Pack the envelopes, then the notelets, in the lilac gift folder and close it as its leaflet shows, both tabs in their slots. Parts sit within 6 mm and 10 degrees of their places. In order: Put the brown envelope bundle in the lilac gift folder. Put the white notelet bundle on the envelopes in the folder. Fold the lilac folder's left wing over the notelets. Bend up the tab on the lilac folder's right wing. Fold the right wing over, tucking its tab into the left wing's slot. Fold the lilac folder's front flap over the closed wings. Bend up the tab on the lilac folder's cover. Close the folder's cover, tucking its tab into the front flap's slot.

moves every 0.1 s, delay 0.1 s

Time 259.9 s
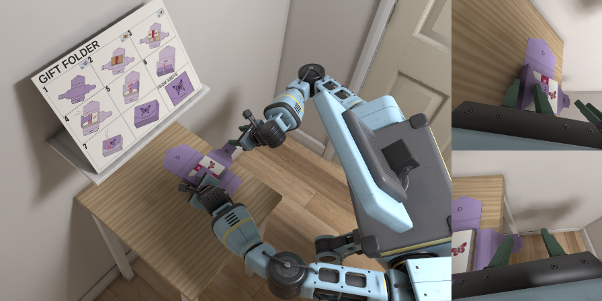C555 R520819494450570551558484580058e588784529 L484821444470567568553452570029e546772345

R506519509
R500518502
R499514501
R499507500
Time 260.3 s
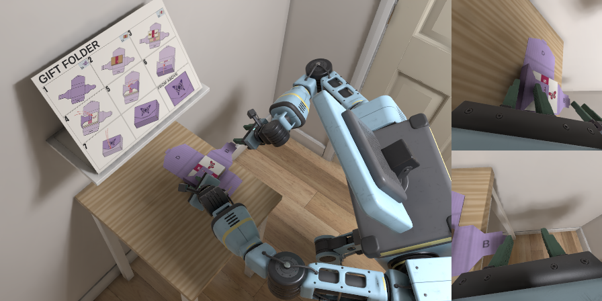C555 R524826499450570551558483579058e595781533 L484821444470567568553452570029e546772345

hold
hold
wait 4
R498502501
hold
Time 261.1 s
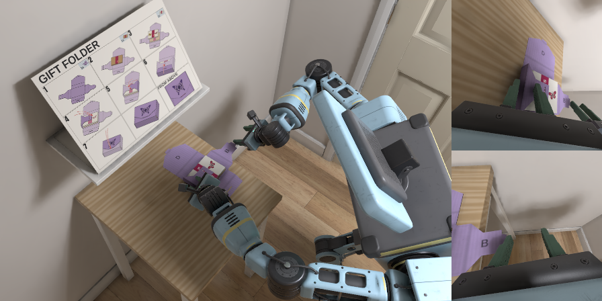C555 R524826498450570551558483579058e595782533 L484821444470567568553452570029e546772345

hold
hold
R496500499500501500500
R494499498
R494497498
